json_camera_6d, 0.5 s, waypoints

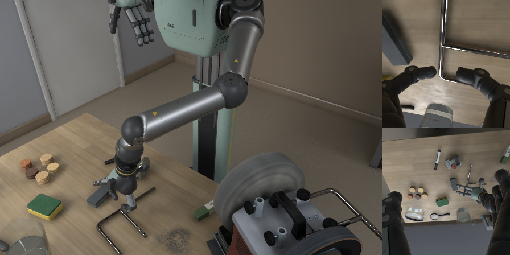R -194 -292 973, 0 82 58, 79 36 -50, 126, tips 0 -75 145, 23 74 147, 0 74 147, -23 74 147. L -228 242 994, -25 79 56, 69 55 -47, 25, tips 0 22 129, 23 -103 129, 0 -21 130, -23 -103 129. Camera 831, 0 -82 -58
{"right": {"position": [-0.194, -0.292, 0.973], "rotation": [0.617, -0.455, 0.642, 0.787, 0.359, -0.502], "gripper": 0.126, "thumb": [0.000, -0.075, 0.145], "index": [0.023, 0.074, 0.147], "middle": [0.000, 0.074, 0.147], "ring": [-0.023, 0.074, 0.147]}, "left": {"position": [-0.228, 0.242, 0.994], "rotation": [0.683, -0.265, 0.680, 0.686, 0.552, -0.474], "gripper": 0.025, "thumb": [0.000, 0.022, 0.129], "index": [0.023, -0.103, 0.129], "middle": [0.000, -0.021, 0.130], "ring": [-0.023, -0.103, 0.129]}}

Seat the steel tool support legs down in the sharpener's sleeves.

{"right": {"position": [-0.194, -0.292, 0.973], "rotation": [0.617, -0.454, 0.642, 0.787, 0.358, -0.503], "gripper": 0.126, "thumb": [0.000, -0.075, 0.145], "index": [0.023, 0.074, 0.147], "middle": [0.000, 0.074, 0.147], "ring": [-0.023, 0.074, 0.147]}, "left": {"position": [-0.254, 0.273, 1.013], "rotation": [0.641, -0.234, 0.731, 0.652, 0.668, -0.358], "gripper": 0.025, "thumb": [0.000, 0.022, 0.129], "index": [0.023, -0.102, 0.129], "middle": [0.000, -0.020, 0.131], "ring": [-0.023, -0.102, 0.129]}}
